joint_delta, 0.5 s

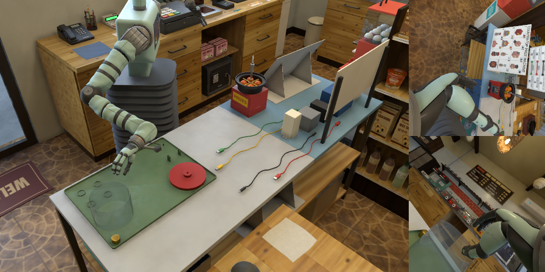R joints -41 47 27 99 14 -110 139, 22 -769 165, -31 -63 -71, -31 -64 70, 44, tips 13 11 104, 20 67 105, 5 67 106. L joints -38 71 50 137 132 -67 136, 297 299 374, 36 -93 -8, -39 -23 89, 81, tips 13 10 103, 18 -89 104, 3 -90 105. Torso joints 343. Base. Camera 342 -1691 1063, -1 79 -62, 100 2 1

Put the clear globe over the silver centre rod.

R541493437419455535544501t500500500m500499500 L500500499500499500499500m500500500 B500500500
